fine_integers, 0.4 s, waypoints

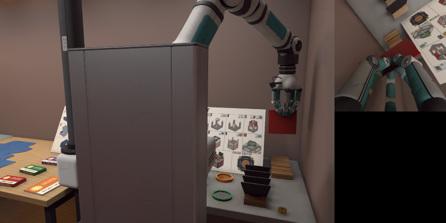R 550 -309 1080, 1 0 -100, 100 5 1, 9, tips 0 -8 146, 11 -2 147, 8 13 147, -8 13 147, -11 -2 148. Base. Camera -557 -240 1262, 92 36 -17, 36 -93 -1
54967,-30944,107993,21541,22708,104,915,0,-792,14570,1080,-245,14736,771,1264,14673,-774,1286,14672,-1052,-218,14783,0,0,0

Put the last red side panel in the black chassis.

45923,-26917,112993,19299,24758,46,0,0,-453,14387,680,55,14436,499,695,14394,-495,781,14404,-547,181,14379,-34,15,1
